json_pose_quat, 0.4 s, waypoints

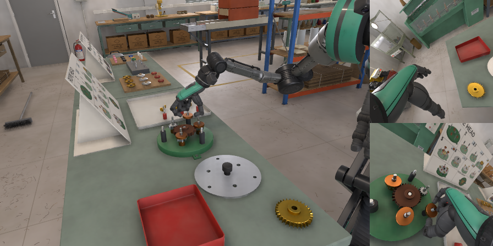R 365 -577 55, 0 0 -100, 73 -68 0, 26, tips 16 18 106, 16 75 107, 6 44 71, -10 41 63, -21 39 57. L 461 1 264, 0 0 -100, -100 0 0, 96, tips 15 12 123, 21 -106 124, 4 -106 125, -13 -107 122, -28 -104 102. Camera 891 87 468, -54 -71 -46, -77 63 -6
{"right": {"position": [0.365, -0.577, 0.055], "rotation": [0.002, 0.917, 0.398, 0.001], "gripper": 0.026, "thumb": [0.016, 0.018, 0.106], "index": [0.016, 0.075, 0.107], "middle": [0.006, 0.044, 0.071], "ring": [-0.010, 0.041, 0.063], "little": [-0.021, 0.039, 0.057]}, "left": {"position": [0.461, 0.001, 0.264], "rotation": [0.000, 0.707, -0.707, 0.000], "gripper": 0.096, "thumb": [0.015, 0.012, 0.123], "index": [0.021, -0.106, 0.124], "middle": [0.004, -0.106, 0.125], "ring": [-0.013, -0.107, 0.122], "little": [-0.028, -0.104, 0.102]}}

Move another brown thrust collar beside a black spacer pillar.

{"right": {"position": [0.365, -0.574, 0.075], "rotation": [0.002, 0.919, 0.394, 0.001], "gripper": 0.029, "thumb": [0.016, 0.016, 0.106], "index": [0.016, 0.077, 0.107], "middle": [0.006, 0.044, 0.074], "ring": [-0.010, 0.041, 0.065], "little": [-0.021, 0.039, 0.059]}}
